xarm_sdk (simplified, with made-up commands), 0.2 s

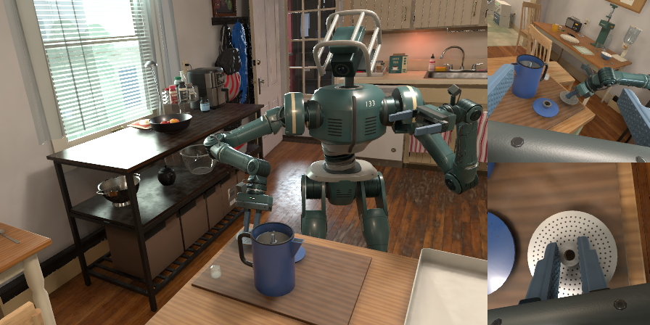R 450 -375 54, 50 -16 -85, -31 -95 -1, 20. L 412 93 379, 31 -95 -7, -94 -32 11, 110. Base. Camera 1487 -274 673, -93 -10 -34, -8 99 -7
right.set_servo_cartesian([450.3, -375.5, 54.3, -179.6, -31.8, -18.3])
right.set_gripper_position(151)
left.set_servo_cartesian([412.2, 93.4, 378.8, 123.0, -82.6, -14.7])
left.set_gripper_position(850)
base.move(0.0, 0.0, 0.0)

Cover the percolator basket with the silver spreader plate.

right.set_servo_cartesian([462.1, -371.4, 100.7, -179.6, -31.8, -16.8])
right.set_gripper_position(0)
